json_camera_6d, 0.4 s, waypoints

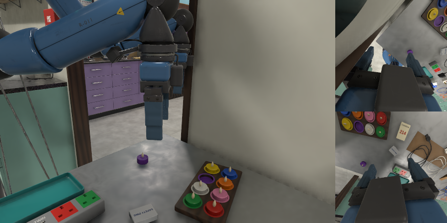R -18 22 433, 0 95 33, -10 32 -94, 92. L 40 -89 783, -4 95 32, -12 32 -94, 94. Camera 1197, 4 -95 -32
{"right": {"position": [-0.018, 0.022, 0.433], "rotation": [0.995, 0.038, -0.096, -0.104, 0.325, -0.940], "gripper": 0.092}, "left": {"position": [0.040, -0.089, 0.783], "rotation": [0.992, 0.075, -0.105, -0.124, 0.317, -0.940], "gripper": 0.094}}

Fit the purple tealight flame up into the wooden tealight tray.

{"right": {"position": [-0.056, 0.041, 0.577], "rotation": [0.968, -0.252, -0.015, 0.075, 0.343, -0.936], "gripper": 0.062}, "left": {"position": [0.039, -0.090, 0.784], "rotation": [0.992, 0.074, -0.105, -0.124, 0.317, -0.940], "gripper": 0.094}}
